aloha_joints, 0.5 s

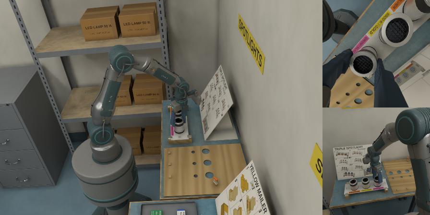R joints -18 21 115 1 44 84, 479 151 94, -1 1 -100, 91 41 0, 59. Torso joints 101. Base. Camera 389 -1159 1183, -2 80 -60, 99 -5 -10
[-0.320, 0.366, 2.005, 0.014, 0.771, 1.459, 0.65, 0.101, 0.000, 0.000, 0.000]

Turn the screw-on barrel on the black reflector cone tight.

[-0.278, 0.362, 2.014, -0.008, 0.781, 2.261, 0.60, 0.101, 0.000, 0.000, 0.000]
